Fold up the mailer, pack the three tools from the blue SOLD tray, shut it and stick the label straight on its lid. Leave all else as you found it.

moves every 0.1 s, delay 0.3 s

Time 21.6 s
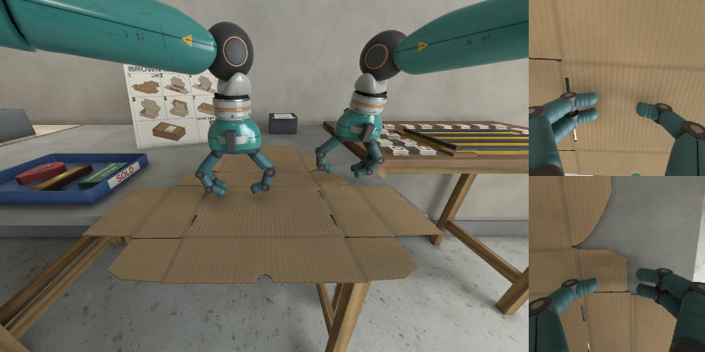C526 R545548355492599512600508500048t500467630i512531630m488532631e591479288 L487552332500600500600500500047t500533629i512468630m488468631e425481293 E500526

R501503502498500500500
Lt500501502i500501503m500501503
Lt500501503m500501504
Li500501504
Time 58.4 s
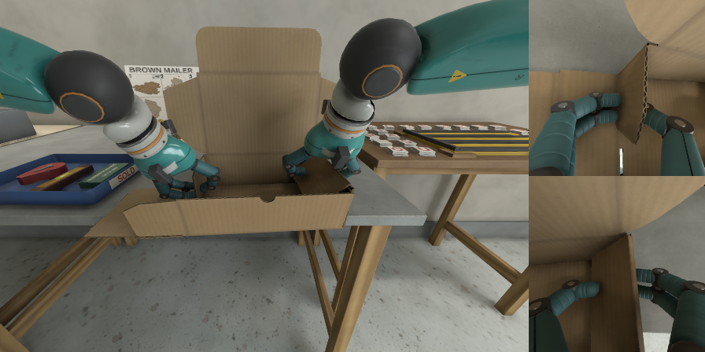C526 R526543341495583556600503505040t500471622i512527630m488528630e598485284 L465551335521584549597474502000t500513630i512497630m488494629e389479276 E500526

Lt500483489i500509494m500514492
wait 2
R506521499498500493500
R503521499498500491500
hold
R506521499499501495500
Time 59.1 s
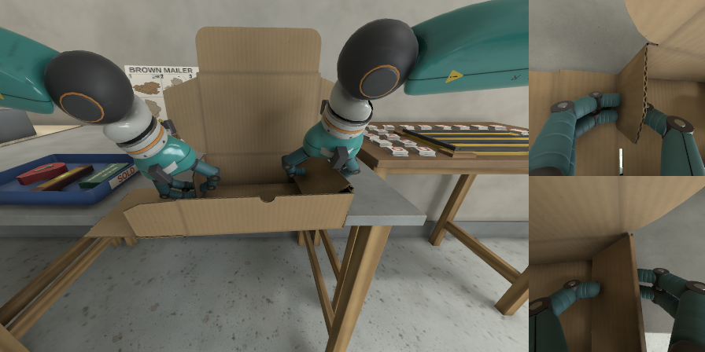C526 R525543341496583555600501506040t500471622i512528630m488528630e597485285 L466551335522584549597474502000t500512630i512497630m488494629e389479276 E500526

R508520499
R509520499
R510520499498500497500
R511520500498500498500 L500503501
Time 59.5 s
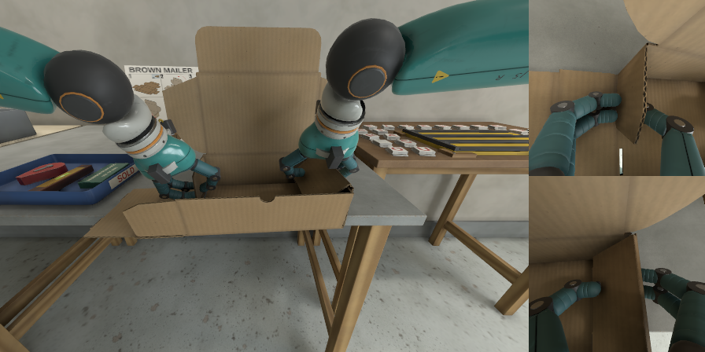C526 R525543341499583556600498505041t500472622i512530631m488530631e595485286 L465551335522584549597474502000t500512630i512497630m488494630e389479276 E500526

R512520500498500499500
R512520500498501499500
R512521500498501499500
R512521500
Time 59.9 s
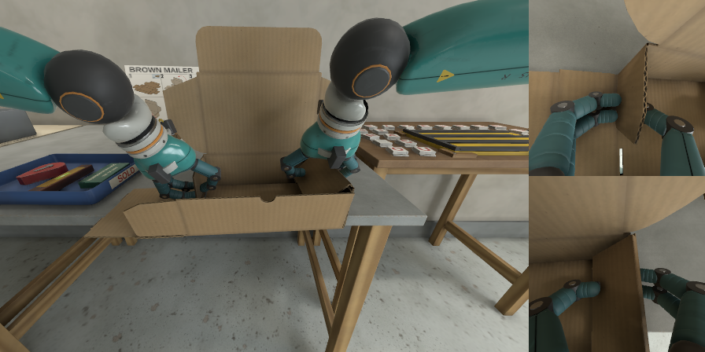C526 R525543341497583555600500506041t500471623i512529630m488529631e597485285 L466551335522584549597474502000t500512630i512497630m488494630e389479276 E500526

hold
hold
hold
hold
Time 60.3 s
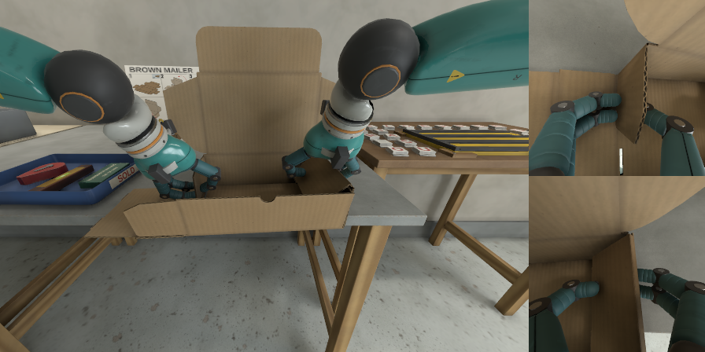C526 R526543341495583555600502506041t500470623i512528630m488528630e598485284 L466551335522584549597474502000t500512630i512497630m488494630e390479276 E500526

Li500509495m500514491
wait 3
R511520500
hold
hold
R505509502497500494500t500502502i500499500m500499500 L500506501
R499498504494500491500t500500499i500499500m500499500 L500510501
R498494502492500493500t500499500i500501500m500501500 L500513501
R499492498490500498500t500499501i500501499m500502499 L500516501i500511492m500513493
R502493490485502501500 L500518501
R503494483480504503500 L500520501
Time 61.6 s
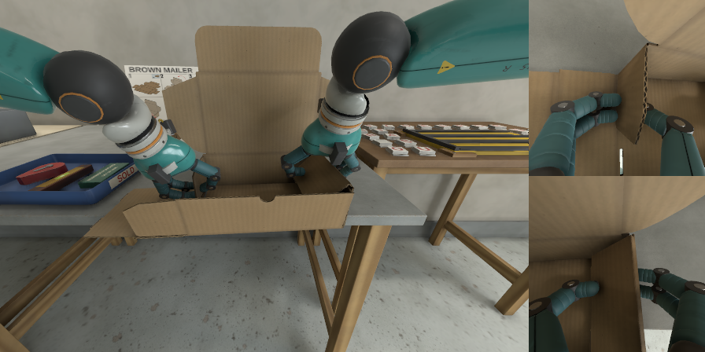C526 R525542341500587550600496506042t500470623i512529631m488528631e593482287 L465551335521584549597474502000t500512630i512497630m488494629e389479276 E500526

R503497478478506503500t500500501
R503500476479507501500
R502502478481508500500t500501501
R502502481484508500500
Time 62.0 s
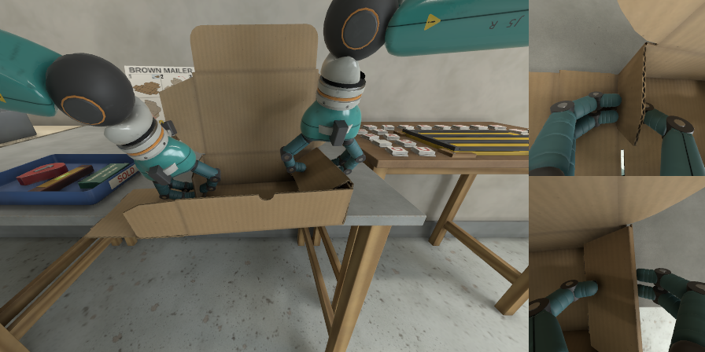C526 R526539335499596529600501503045t500468624i512529630m488530630e593479288 L465552336521584550597475502000t500512629i512497630m488495629e389479277 E500526

R502502487489506499500
R501502493493504499500
Rm500499501
Rt500500499
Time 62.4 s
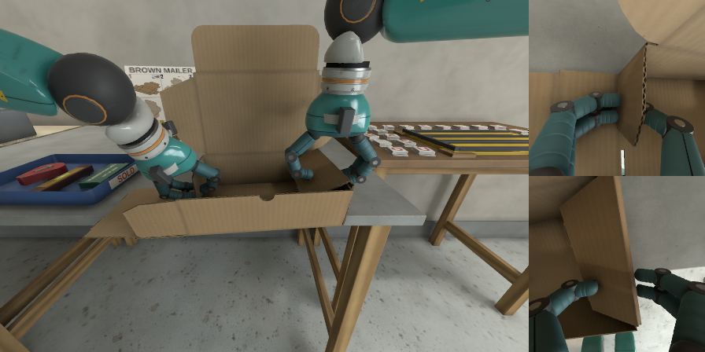C526 R527539324500600504600501492044t500469625i512529630m488531630e592480288 L465552336520585549597476502000t500513629i512497629m488495629e390479277 E500526

hold
hold
Rm500498500
hold
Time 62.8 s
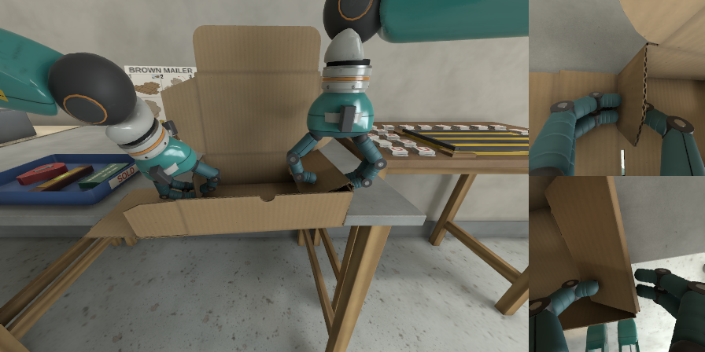C526 R527539323500600500599500489044t500469625i512529630m488531631e592480288 L465552336520585549597476502000t500513629i512497629m488495629e390479277 E500526

R499504502m500498499
hold
Rt500501499m500498499
R499502502
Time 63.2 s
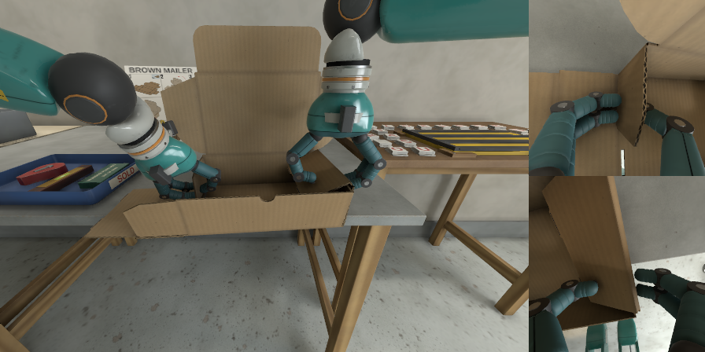C526 R527539323500600500599500489044t500469624i512529630m488530631e592480288 L465552336520585549597476502000t500513629i512497629m488495629e390479277 E500526

hold
Rt500501499
R499502501
R501502495500502500500t500500499
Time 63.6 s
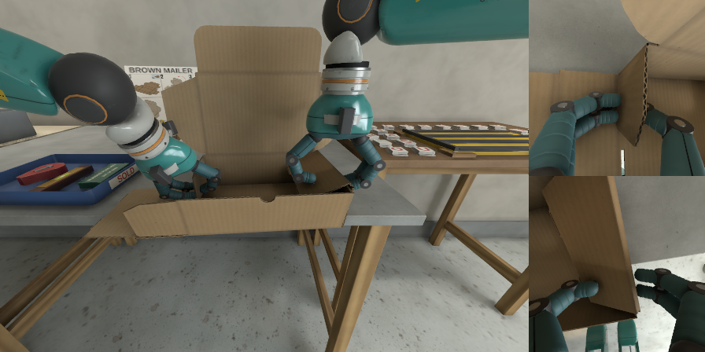C526 R527539323500600500599500489044t500469623i512529630m488530630e591480288 L465552336520585549597476502000t500513629i512497629m488495629e390479277 E500526

R503503486500505500500t500500499
R503503484499509500500m500497499e509499496
R501503487499512500500
R498503494500517500500
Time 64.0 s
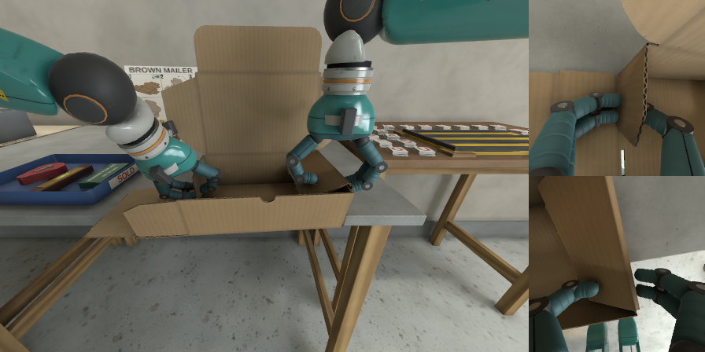C526 R527540319500600500599500486043t500469622i512529630m488530630e593480287 L465552336520585549597476502000t500513629i512497629m488495629e390479277 E500526

R497503500500522500500m500499500
R497503506500525500500m500500501
R498502511500525499500
R499502512500522499500m500498500
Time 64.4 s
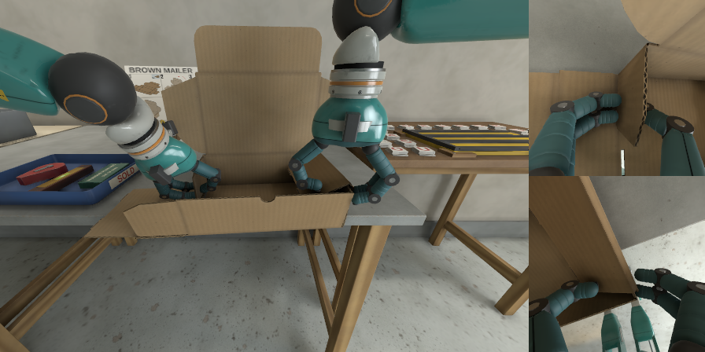C526 R527540315500600500593500463043t500470621i512529630m488529630e595481287 L465552336520585549597476502000t500513629i512497629m488495629e390479277 E500526

R499502511500517500500t500499501m500496499
R499502508500511500500m500494498
R499502507500506500500m500492498
Rm500490497
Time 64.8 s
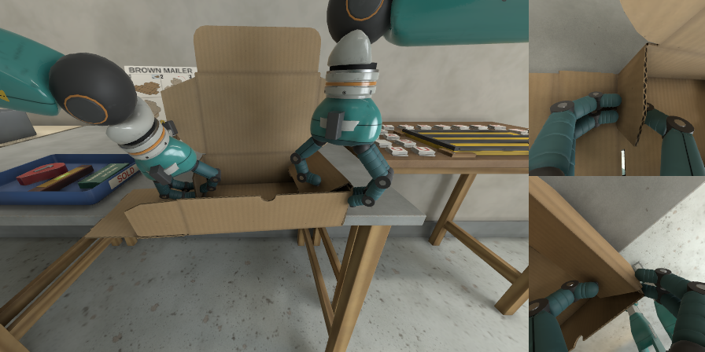C526 R527540318501600500577500436046t500470621i512530630m488535632e593482287 L465552336520585549597476502000t500513629i512497629m488495629e390479277 E500526

R499502505499501500500i500499501m500489497
Rm500488497
Rm500488496
R498502504500500500500t500501506m500493499
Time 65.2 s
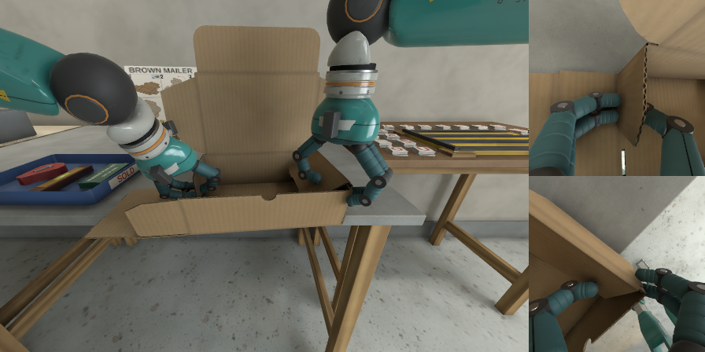C526 R527540319500600500573500432047t500469622i512530630m488535632e593482287 L465552336520585549597476502000t500513629i512497629m488495629e390479277 E500526

R500500502502499503500t500501507i500498499m500497500 L500520499
R502498500505499506500t500507505i500493498m500496500 L500520498
R504497500507499508500t500513498i500488495m500491497 L500521497
R503497501507499508500t500514496i500488496m500490497 L500521496
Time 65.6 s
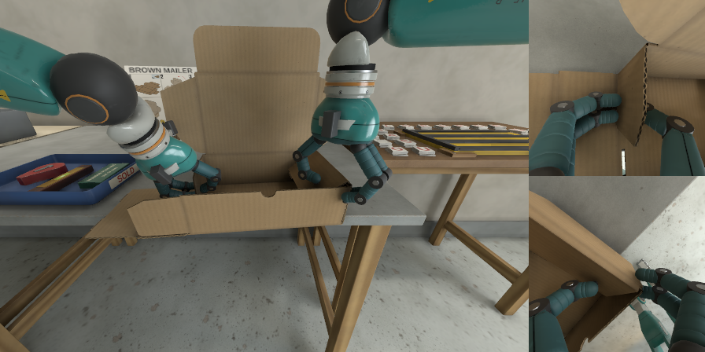C526 R527540319499600501573502432044t500469626i512530631m488529631e594482287 L465552336520585549597476502000t500513629i512497629m488495629e390479277 E500526

R502498503505500506500t500511496i500488496m500491496 L500521495
R500500506t500505500i500491498m500495498
R499501507t500500502i500494499m500498499
R498501507t500497503i500497501m500501501
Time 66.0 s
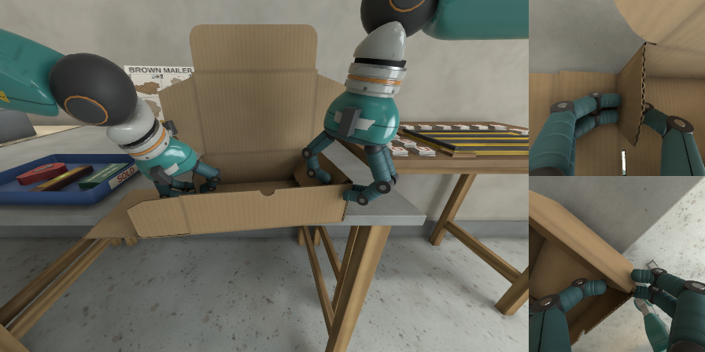C526 R528538318488599511573516433025t500481625i512524629m488522629e602482282 L465552336520584550597476502000t500512629i512497629m488495629e390479277 E500526

R498501507t500496503i500498501m500502502
R498501507t500496502i500499500m500502501
Rt500497501m500501500
Rt500497501i500499499m500501500
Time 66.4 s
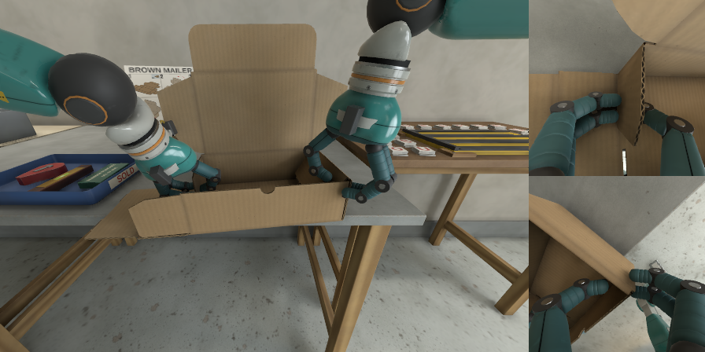C526 R528538320488599511572517433027t500480628i512524630m488524630e602482282 L465552336520584550597476502000t500513630i512497630m488495629e390479277 E500526

hold
Rt500498501
Ri500499499
hold
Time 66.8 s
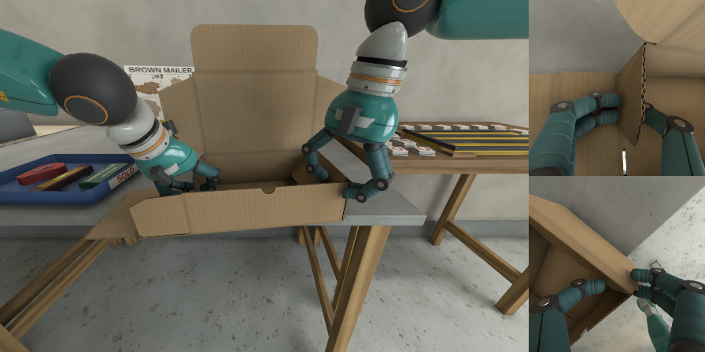C526 R528538320487599511572517433032t500476628i512525631m488526631e602482282 L465552336520585550597476502000t500513630i512497630m488495629e390479277 E500526

hold
R501505501498497498500t500499501i500499500
R503508500496496495500t500502500i500496499m500497499
R503510499495497494500t500508497i500492497m500493497
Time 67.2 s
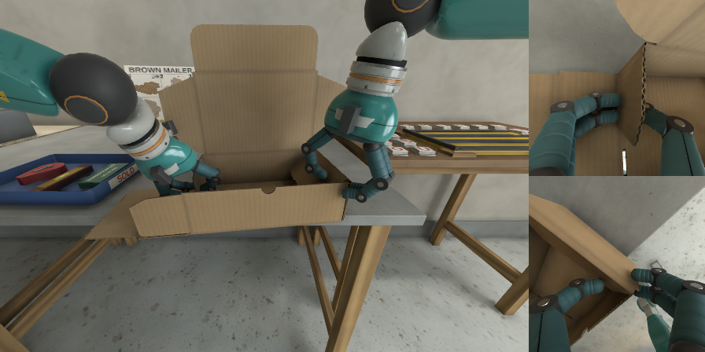C526 R528538321487599511572517433034t500475629i512525631m488527631e602482282 L465552336520585550597476502000t500513630i512497630m488495629e390479277 E500526

R502512500495499494500t500511495i500490496m500490496
R501514501495500494500t500511495i500491497m500491497
R501514502495500495500m500492498
R500513502496500496500t500506499i500494499m500493499
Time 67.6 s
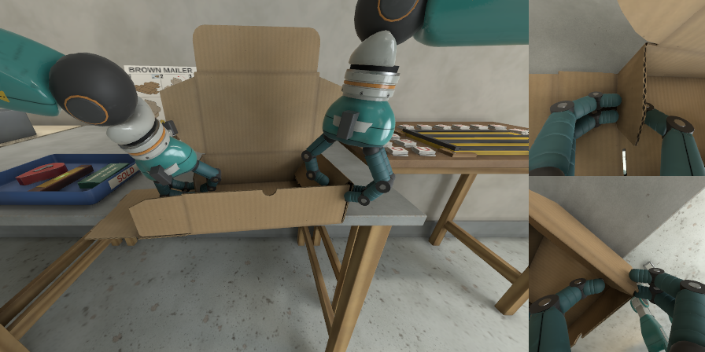C526 R529541320494600505576508435025t500479627i512520629m488523629e599483284 L465552336519585550597476502000t500513630i512497630m488495629e390479277 E500526

R500512502498500497500t500502502i500496500m500496501
Rt500499503i500498501m500498502
Rt500497503i500500502m500500502
R499503503t500496502i500501502m500501501
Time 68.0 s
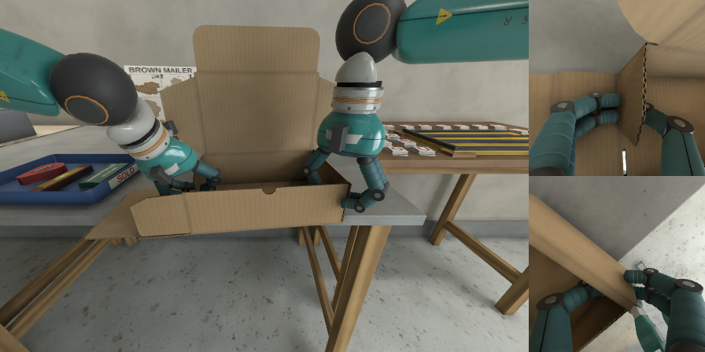C526 R530546319500600500576500435013t500487625i512515627m488518628e595484286 L465552336519585550597476502000t500513630i512497630m488495629e390479277 E500526

R499503503499500500500t500496501i500502501m500502500
Rt500497501i500502501m500502501
Rt500498501i500502501
Ri500502501m500501501
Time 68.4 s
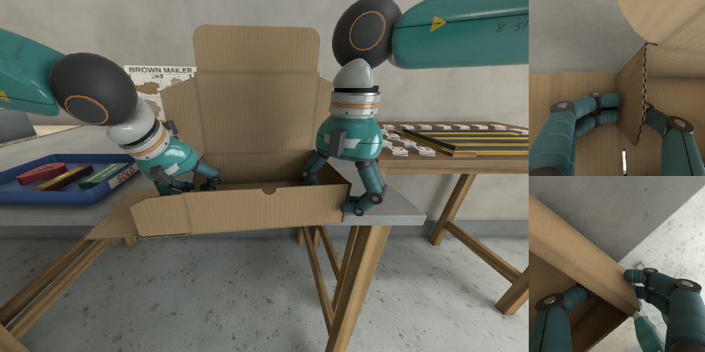C526 R530546319500600500576500435019t500483628i512517630m488520630e595484286 L465552336519585550597476502000t500513630i512497630m488495629e390479277 E500526

hold
R501501501500492500500t500499501
R502502500500479500500
R503502500499469500500t500499500
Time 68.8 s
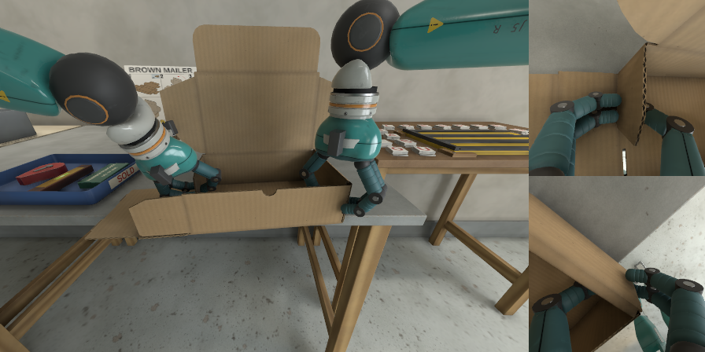C526 R530546319500600499576499435023t500481629i512519630m488522631e595484286 L465552336519585550597476502000t500513630i512497630m488495629e390479277 E500526

R503501501499466500500
R502501503500468500500t500498500i500502500m500499499
R502502507501472500500
R501502510502479500500
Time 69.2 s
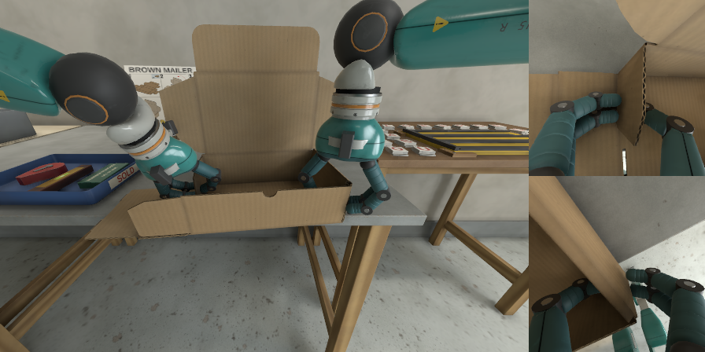C526 R531546319500600500595499469025t500479629i512519631m488522631e596483286 L465552336519585550597476502000t500513630i512497630m488495629e390479277 E500526

R500501507502490500500
R500501503
hold
R500501501500500500500t500501500 L500501501500500500500
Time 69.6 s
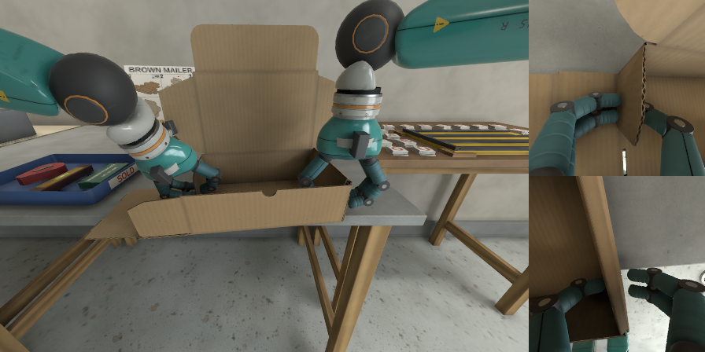C526 R531546321500600503600500499028t500477630i512521631m488522630e596482286 L465552336520585550597476502000t500513630i512497630m488495629e390479277 E500526

hold
Rt500502500
hold
hold
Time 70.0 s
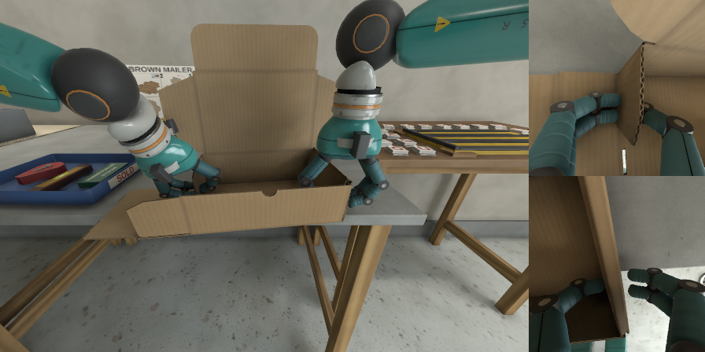C526 R531546321500600503600500500028t500476630i512521631m488522630e596482285 L465551335518585549598479502000t500512630i512497630m488495629e390478277 E500526

R500503500t500502499
R499504509505498500500 L500506499
R496508536524493499500 L500514496
R493511555538489499500 L501521494
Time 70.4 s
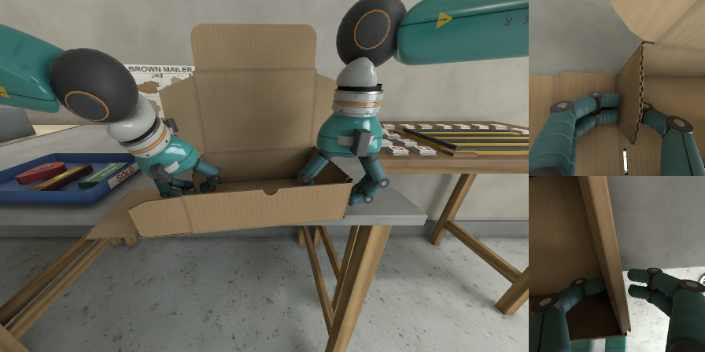C526 R531546321500600503600500500027t500477630i512521631m488522630e596482285 L465551336519585550597477502000t500512630i512497630m488495629e390479276 E500526

R493509550536492499500 L501522493
R495507534526496500500
R497504518514499500500
hold
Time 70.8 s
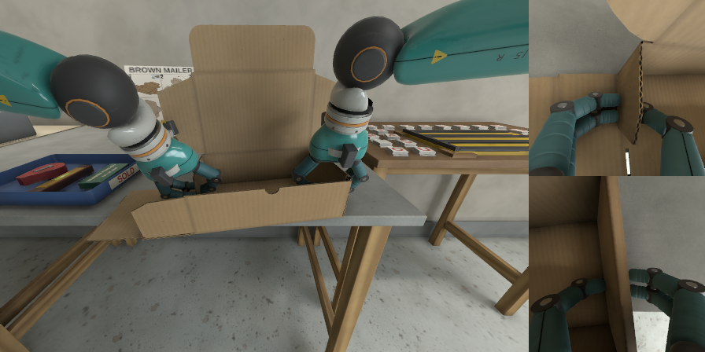C526 R529549340500590544599496510027t500478629i512521631m488522630e596484285 L465552336518584551598478501000t500512630i512497630m488496629e390480277 E500526

hold
hold
hold
R501500501
